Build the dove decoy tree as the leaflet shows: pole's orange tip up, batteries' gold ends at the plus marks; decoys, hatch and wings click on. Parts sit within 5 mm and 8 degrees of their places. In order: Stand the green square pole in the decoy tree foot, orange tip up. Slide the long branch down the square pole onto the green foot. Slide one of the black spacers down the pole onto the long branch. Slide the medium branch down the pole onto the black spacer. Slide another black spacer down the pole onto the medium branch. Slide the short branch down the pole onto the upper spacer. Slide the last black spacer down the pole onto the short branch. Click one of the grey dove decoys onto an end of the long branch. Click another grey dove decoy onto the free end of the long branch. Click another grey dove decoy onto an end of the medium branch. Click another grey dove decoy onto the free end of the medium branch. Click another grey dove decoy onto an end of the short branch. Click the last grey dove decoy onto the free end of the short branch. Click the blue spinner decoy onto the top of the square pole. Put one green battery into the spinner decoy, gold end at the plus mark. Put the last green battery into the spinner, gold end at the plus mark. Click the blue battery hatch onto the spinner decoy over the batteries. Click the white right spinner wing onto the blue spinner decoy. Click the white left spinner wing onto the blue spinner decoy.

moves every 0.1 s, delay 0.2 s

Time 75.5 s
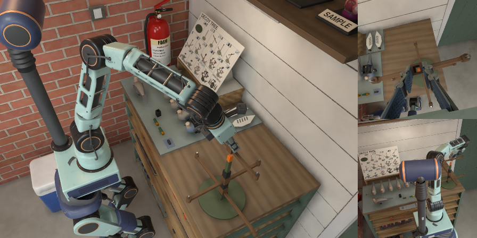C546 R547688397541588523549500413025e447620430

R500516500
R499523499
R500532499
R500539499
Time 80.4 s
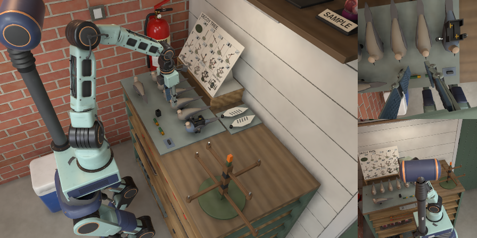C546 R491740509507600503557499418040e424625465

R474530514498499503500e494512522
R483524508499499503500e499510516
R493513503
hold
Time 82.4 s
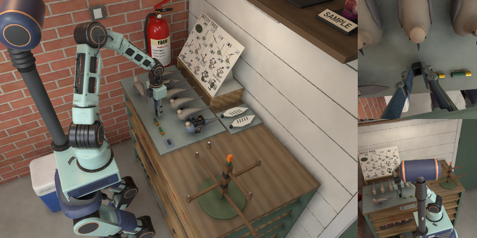C546 R477766516501600500558499419022e425635480

hold
hold
R503488496
R506475490
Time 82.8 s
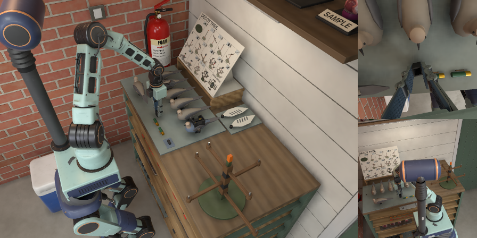C546 R477766516501600500558499419021e425635480

R513467479500501500500
R518466470
R522467465500501500500e502484472
R523468463
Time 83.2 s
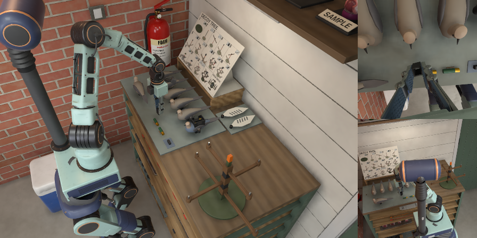C546 R481755510501600500557500418021e425628469

R522471464499501500500
R523471463
R524471462499501500500
R523472462499501500500
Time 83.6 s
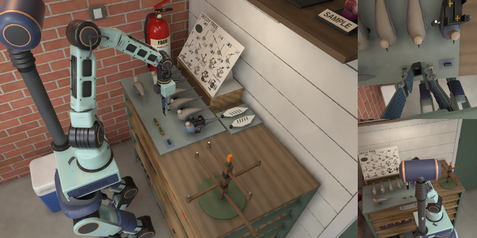C546 R491741494501600501556500417021e427622456

R523472462499501500500
R524472462
R525472462
R524473461499501500500
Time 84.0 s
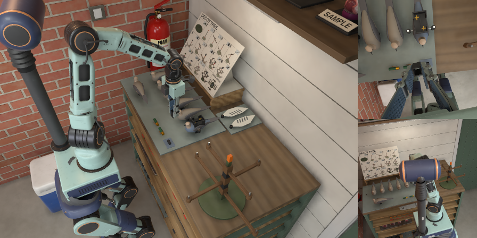C546 R501728477500600500555500416021e428618445

R523474462
R524474461e505501498
R525474461500501500500
R525474461
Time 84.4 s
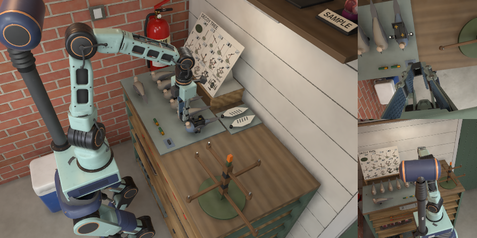C546 R513715457500600500554500416021e430618440

R524475461499501500500
R524476461
R525476460
R526476459500501500500
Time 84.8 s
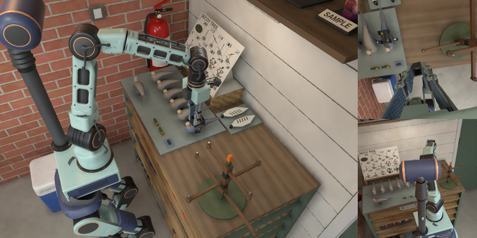C546 R522705442500600500553500415021e437619442

R525477460
R525477460499501499500
R525478459499501499500
R526479459e538515495
